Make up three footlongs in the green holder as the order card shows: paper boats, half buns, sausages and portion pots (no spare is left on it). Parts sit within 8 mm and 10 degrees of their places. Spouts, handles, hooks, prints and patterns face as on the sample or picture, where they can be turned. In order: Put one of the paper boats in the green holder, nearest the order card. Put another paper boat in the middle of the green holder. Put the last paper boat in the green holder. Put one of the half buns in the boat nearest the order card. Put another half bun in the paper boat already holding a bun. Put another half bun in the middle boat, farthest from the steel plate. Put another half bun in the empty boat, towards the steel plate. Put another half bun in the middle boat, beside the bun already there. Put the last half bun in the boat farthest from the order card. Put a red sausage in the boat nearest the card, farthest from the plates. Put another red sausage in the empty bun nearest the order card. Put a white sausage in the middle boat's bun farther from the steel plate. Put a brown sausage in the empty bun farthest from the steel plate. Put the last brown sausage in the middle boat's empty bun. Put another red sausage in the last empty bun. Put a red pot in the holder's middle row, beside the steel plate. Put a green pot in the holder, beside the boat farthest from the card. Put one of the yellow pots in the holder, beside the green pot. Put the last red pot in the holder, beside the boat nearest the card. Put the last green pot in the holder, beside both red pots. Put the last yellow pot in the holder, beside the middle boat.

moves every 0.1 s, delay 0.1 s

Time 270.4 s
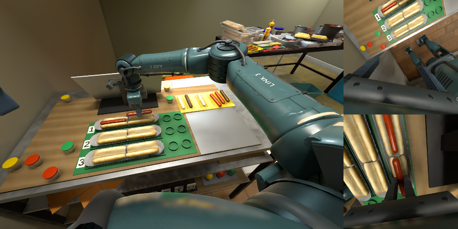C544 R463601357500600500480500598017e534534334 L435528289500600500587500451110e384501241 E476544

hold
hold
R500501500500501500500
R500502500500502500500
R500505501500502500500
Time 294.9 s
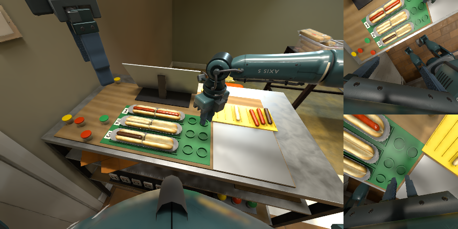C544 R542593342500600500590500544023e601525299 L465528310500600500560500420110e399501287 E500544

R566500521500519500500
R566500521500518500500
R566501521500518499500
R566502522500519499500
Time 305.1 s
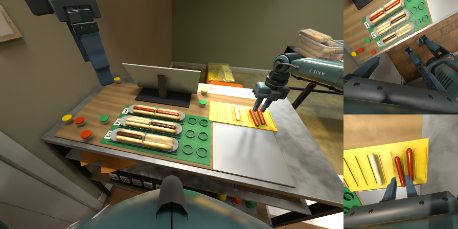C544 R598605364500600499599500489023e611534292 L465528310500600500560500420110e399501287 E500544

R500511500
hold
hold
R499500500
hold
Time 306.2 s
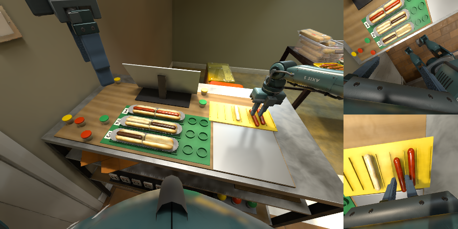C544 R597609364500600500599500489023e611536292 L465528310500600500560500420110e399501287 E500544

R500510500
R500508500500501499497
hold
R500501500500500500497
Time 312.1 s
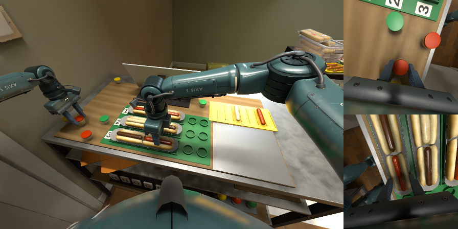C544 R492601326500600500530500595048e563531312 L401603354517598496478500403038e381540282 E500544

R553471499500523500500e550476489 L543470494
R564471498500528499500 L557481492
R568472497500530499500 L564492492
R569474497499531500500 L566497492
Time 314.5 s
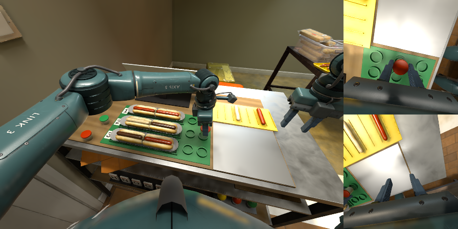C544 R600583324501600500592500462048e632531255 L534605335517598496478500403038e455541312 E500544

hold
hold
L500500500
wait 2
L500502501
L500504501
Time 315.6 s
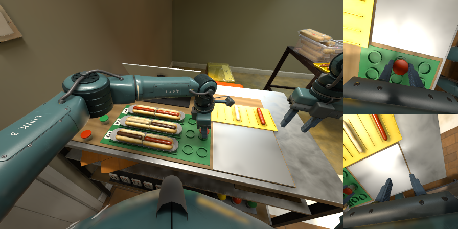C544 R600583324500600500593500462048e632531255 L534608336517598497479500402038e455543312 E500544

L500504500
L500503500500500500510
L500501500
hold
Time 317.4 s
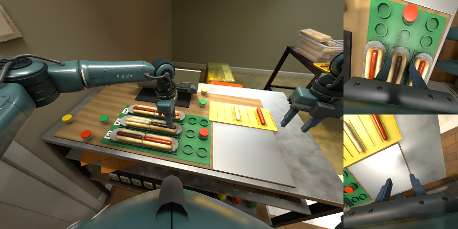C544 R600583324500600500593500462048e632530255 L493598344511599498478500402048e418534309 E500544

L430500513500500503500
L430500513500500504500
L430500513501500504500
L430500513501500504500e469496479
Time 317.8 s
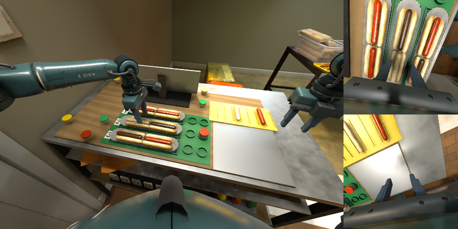C544 R600583324500600500593500462048e632530255 L458598350506600499478500402048e400534300 E500544

L431500513500500504500e473495479
L434500512500500503500
L440501511501500503500
L456504508
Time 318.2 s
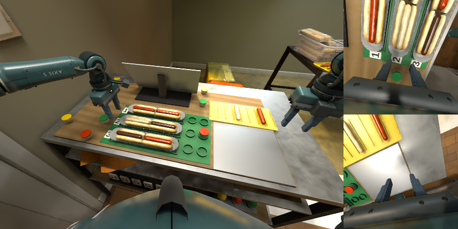C544 R600583324500600500593500462048e632530255 L430598355502600500478500402048e390533292 E500544

L474506505500500502500
L489510502
L496512500
L499509500
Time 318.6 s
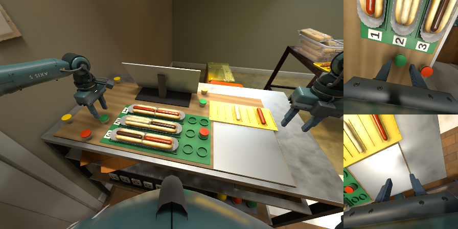C544 R600583324500600500593500462048e632530255 L423601356500600500478500402048e389535291 E500544

L500505501
L501502501
L501501500
hold
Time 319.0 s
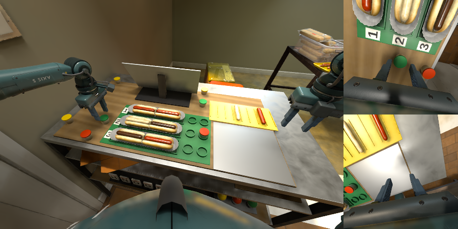C544 R600583324501600500593500462048e632530255 L423603357500600500478500402048e389535291 E500544

hold
L500502501
L501506501
L501511501
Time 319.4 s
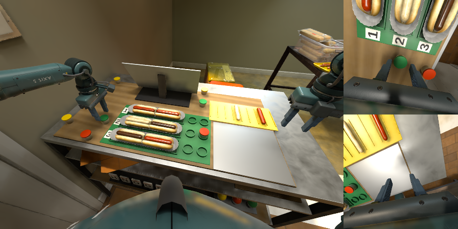C544 R600583324501600500593500462048e632530255 L423604357500600500478500402048e389536291 E500544

L500514500
L500513500
L501510500500500500497
hold
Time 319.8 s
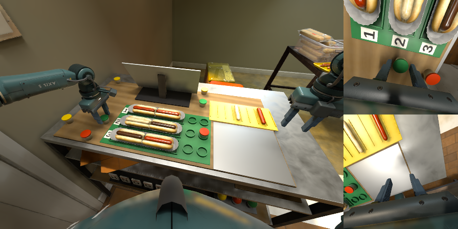C544 R600583324501600500593500462048e632530255 L423610357500600500478500402048e390538292 E500544

L500501500500500500496
hold
L500500500500500500497
L500500500
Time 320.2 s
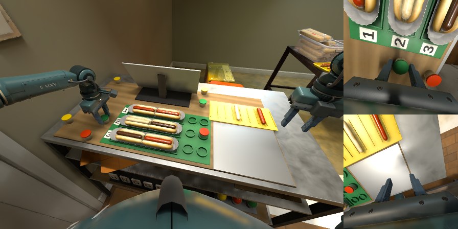C544 R600583324501600500593500462048e632530255 L423610357500600500478500402041e390538292 E500544

L500500500500500500497
hold
hold
L500494500
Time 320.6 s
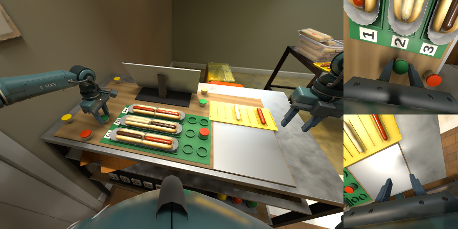C544 R600583324501600500593500462048e632530255 L423610357500600500478500402039e390538292 E500544

L501487499
L507474497
L516466494
L531470488e503484502
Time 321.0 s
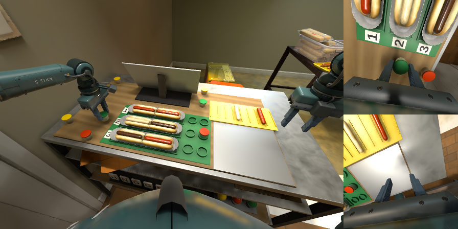C544 R600583324501600500593500462048e632530255 L428598355500600500478500402039e389534291 E500544

L545481482e508488507
L554492479e513493511
L557499478e517497514
L559500477e521497516
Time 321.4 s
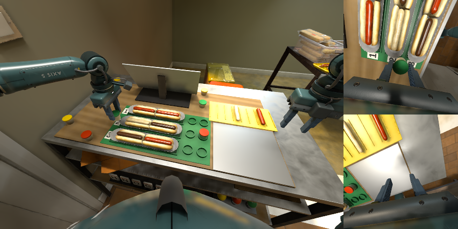C544 R600584324501600500593500462048e632531255 L451596346500600500478500402039e394532296 E500544

L559499477e524497517
L559500477e528498518
L559500477e533498519
L559500477e538497519
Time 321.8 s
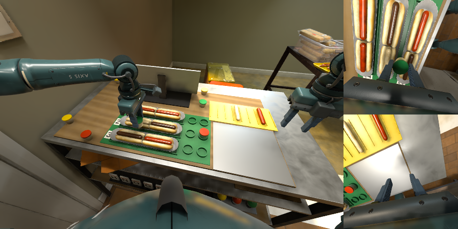C544 R600583324501600500593500462048e632531255 L477595335499600500478500402039e407530304 E500544

L559499477500500499500
L558500477
L557501477
L555503478
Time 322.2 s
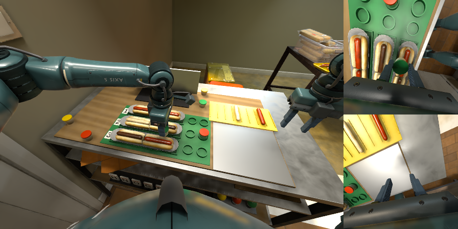C544 R600584324501600500593499462048e632530255 L499596327500600500478500402039e426530311 E500544

L550506480
L536512485
L522516491
L509517496
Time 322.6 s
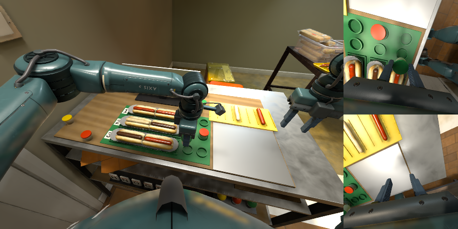C544 R600584324501600500593500462048e632530255 L516602320500600500478500402039e441533313 E500544

L503515499
L500510500
L500505500
hold
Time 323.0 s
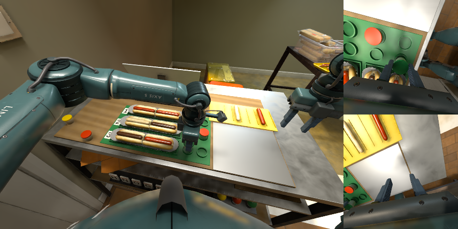C544 R600584324501600500593500462048e632530255 L516605320500600500478500402039e442536313 E500544

hold
hold
L499502500
L499505500
L500508500
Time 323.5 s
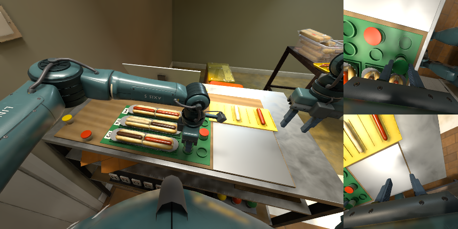C544 R600584324501600500593500462048e632531255 L516607320500600500478500402039e442536313 E500544

L500509500
L500508500
L500506500
L500504500
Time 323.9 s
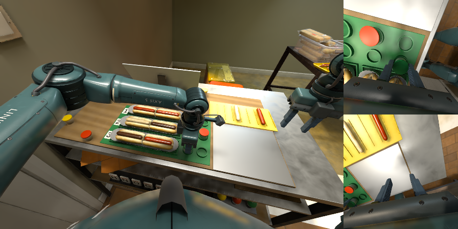C544 R600584324501600500593500462048e632531255 L516610320500600500478500402039e443538313 E500544

L500502500500500500509
L500502500
hold
L500500500
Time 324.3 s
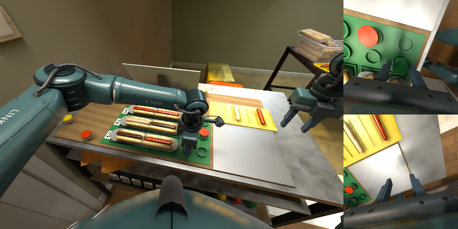C544 R600584324501600500593500462048e632531255 L516610320500600500478500402048e443539313 E500544

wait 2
L500494500
L499487501
L492477502
L482472505
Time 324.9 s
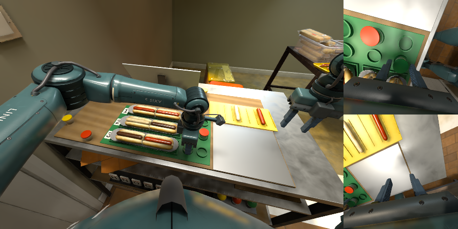C544 R600584324500600500593500462048e632531255 L515607320500600500478500402048e441536313 E500544

L464479510
L448491514
L438497518e445494488
L434499519e444495483
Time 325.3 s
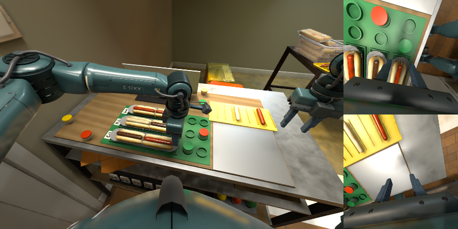C544 R600584324500600500593500462048e632531255 L498599325500600500478500402048e422531310 E500544

L433500519e446499479
L433501518e450502476
L433500518e454500473
L432500519
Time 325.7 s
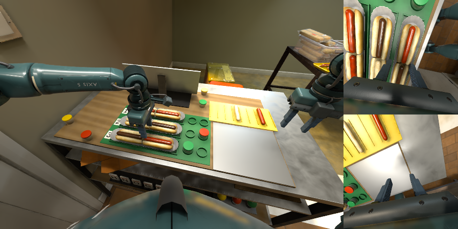C544 R600583324500600500593500462048e632530255 L465599334501600500478500402048e399531299 E500544

L433500519500500501500
L433500518
L433500518
L433500519e480499478
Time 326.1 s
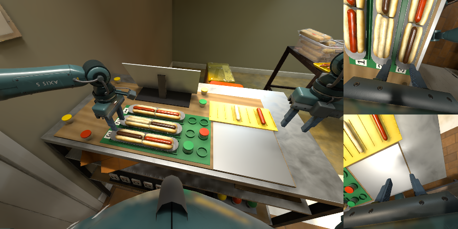C544 R600583324500600500593500462048e632530255 L436599342501600500478500402048e385533287 E500544

L433500519
L433499518
L433500518
L434500518
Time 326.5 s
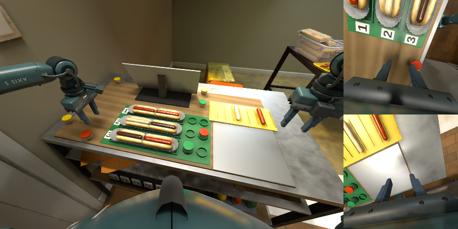C544 R600583324500600500593500462048e632530255 L411598349501600500478500402048e380533281 E500544

L437500517
L443500516
L459503512
L476506507
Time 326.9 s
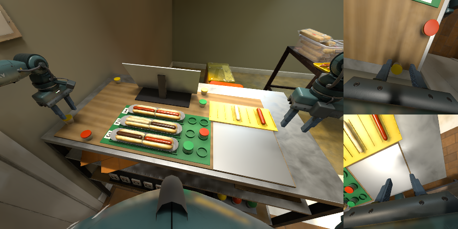C544 R600583324501600500593500462048e632530255 L383599356501600500478500402048e381535282 E500544

L489510504
L497512502
L501510501500500501500
L501506500
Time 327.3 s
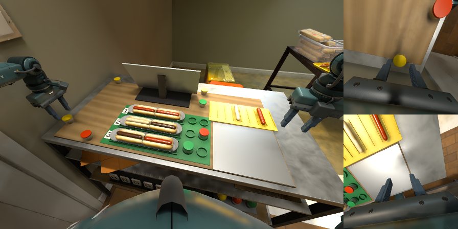C544 R600583324501600500593500462048e632530255 L380603357500600500478500402048e382537283 E500544

hold
hold
hold
L501503501
L501506502
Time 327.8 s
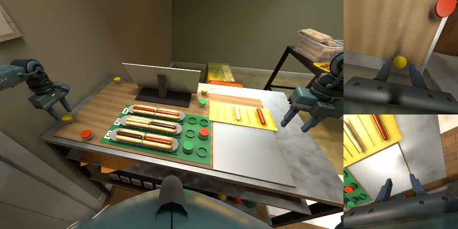C544 R600583324501600500593500462048e632530255 L381604358500600500478500402048e382538284 E500544

L501511502
L500514501
L500514500
L500511500500500500497
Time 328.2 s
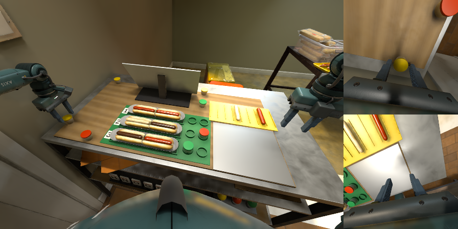C544 R600583324501600500593500462048e632530255 L381610358500600500478500402048e383540285 E500544

L500506500501500500496
L500501500
L500499500500500500497
hold
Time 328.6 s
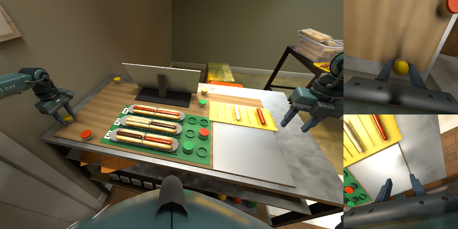C544 R600583324501600500593500462048e632530255 L381611358500600500478500402041e383540284 E500544

L500500501500500500497
L500500500
hold
hold
L500494500
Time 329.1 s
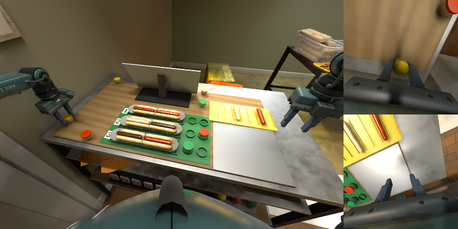C544 R600583324501600500593500462048e632530255 L381611358500600500478500402039e383540284 E500544

L501487500
Re500499500 L508474498e497485496
L518466495
L535470490
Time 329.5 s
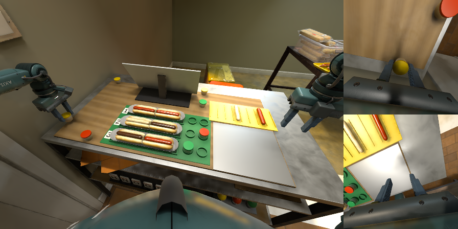C544 R600583324501600500593500462048e632530255 L383603357500600500478500402039e381535282 E500544

L551482486
L561492484
L565497483
L567499483
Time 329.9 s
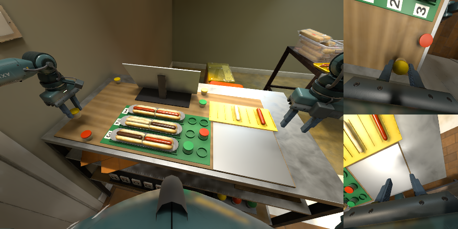C544 R600584324501600500593500462048e632531255 L405596351499600501478500402039e380533281 E500544

L568500482e512495515
L567500482499500499500e515493517
L567500482
L567500482
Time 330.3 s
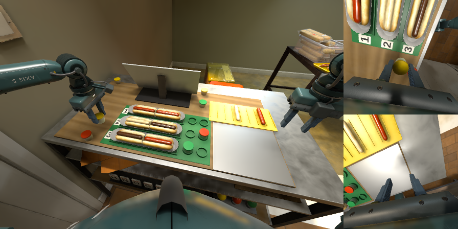C544 R600583324501600500593500462048e632530255 L438595342499600500478500402039e387530288 E500544

L567500482
L566500482
L567499482
L567499482e543497527
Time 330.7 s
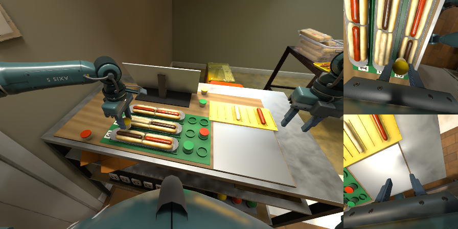C544 R600583324501600500593500462048e632530255 L463595335499600500478500402039e401530300 E500544

L567500481e548495525
L566500481500500499500
L566500482
L566499482
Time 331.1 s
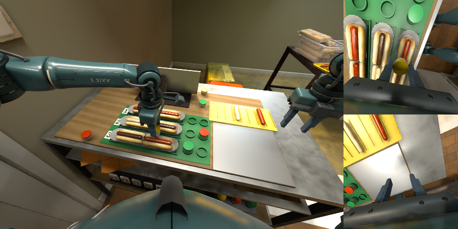C544 R600584324501600500593499462048e632530255 L492596327500600500478500402039e423529310 E500544

L565500482
L563503483
L557507484
L541512488
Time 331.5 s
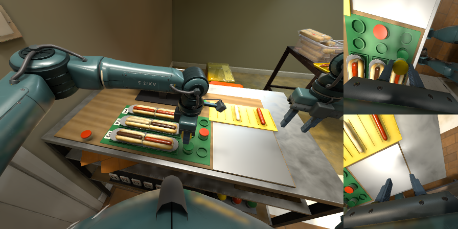C544 R600583324501600500593500462048e632530255 L522597319499600500478500402039e449531312 E500544

L524515493
L510517498
L503515500
L500510500
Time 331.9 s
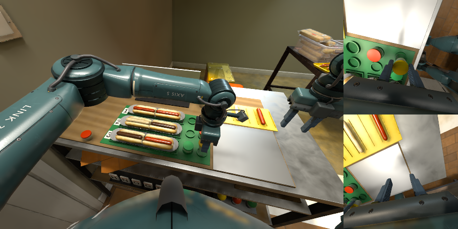C544 R600583324501600500593500462048e632530255 L529604317500600500478500402039e456535312 E500544

L499505500
hold
L500501501
hold
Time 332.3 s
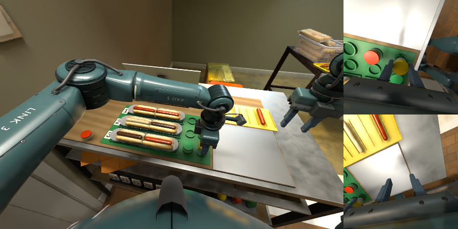C544 R600583324501600500593500462048e632530255 L529605317500600500478500402039e455536312 E500544

L500500500
hold
L500501500
L501503500
L501506500
